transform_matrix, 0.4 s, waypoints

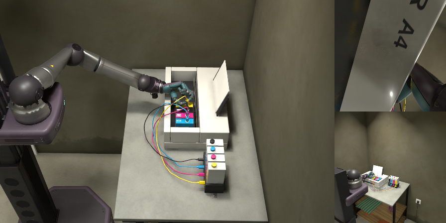R 674 242 156, 57 -79 -20, 82 53 22, 1, tips 20 34 106, 19 55 107, 6 45 62, -10 44 56, -22 42 51. Base. Camera 563 -1030 1448, 1 69 -73, 100 -1 0
matrix: 0.067 0.816 0.574 0.674 0.292 0.534 -0.793 0.242 -0.954 0.221 -0.203 0.156; gripper: 0.001; thumb: 0.020 0.034 0.106; index: 0.019 0.055 0.107; middle: 0.006 0.045 0.062; ring: -0.010 0.044 0.056; little: -0.022 0.042 0.051
base: 0.000 0.000 0.000

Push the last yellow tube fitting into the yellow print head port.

matrix: 0.069 0.816 0.574 0.671 0.292 0.534 -0.793 0.248 -0.954 0.222 -0.201 0.159; thumb: 0.021 0.047 0.100; index: 0.021 0.044 0.100; middle: 0.006 0.045 0.061; ring: -0.010 0.044 0.055; little: -0.021 0.041 0.051
